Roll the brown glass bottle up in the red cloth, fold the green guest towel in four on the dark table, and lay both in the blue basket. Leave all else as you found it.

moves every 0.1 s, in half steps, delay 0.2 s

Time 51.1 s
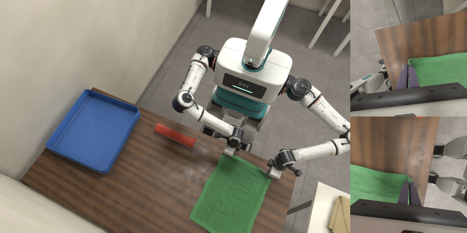C561 R566837378500600500549500587005e503741407 L617834347500600500451500413004e689755364

R491454484496500502500 L495456488496498502500
R487444479494498502500 L491446486494498502500
R485432473492496504500 L487434485492498504500
R480424467492494504500 L487424483492494504500e498476496
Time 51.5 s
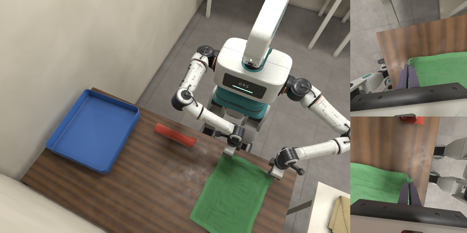C561 R565829375499600497549503587005e502736408 L616826345499600497452497413004e690753364

R476418461490492504500 L485418481490492504500e492474492
R472416457488490505500 L481416479490490504500e492476490
R470414453488488507500 L481416481488488505500
R468416451488486507500 L479416481488486505500
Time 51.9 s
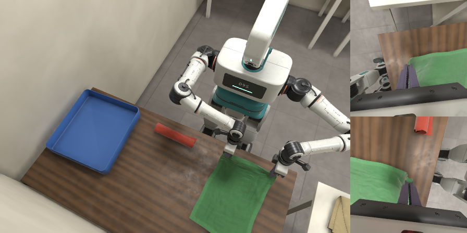C561 R560812367497599490544511589005e500727411 L613809341496599490456489411004e690748364

R466418450488484505500 L477418483488484505500
R464418450486482505500 L477418483488482503500
R464418450486482505500 L477418483488482503500
R466418448486484505500 L477418483486482505500
